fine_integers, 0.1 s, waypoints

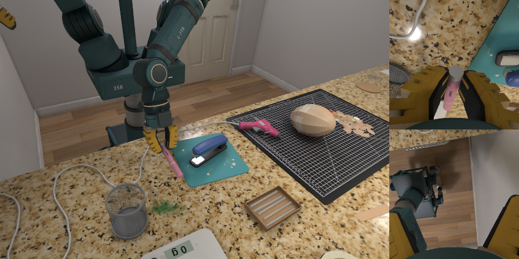R 363 -432 360, 0 0 -100, 0 -100 0, 87. L 604 -117 92, 34 -1 -94, 4 100 0, 14. Camera 1050 -309 520, -67 43 -61, 51 86 5
36292,-43236,36034,-31414,0,5,8700,60384,-11718,9181,537,27964,-103,1396

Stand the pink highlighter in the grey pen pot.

36268,-43254,36130,-31416,0,0,8699,60732,-13089,11181,-1420,28731,-1343,1015
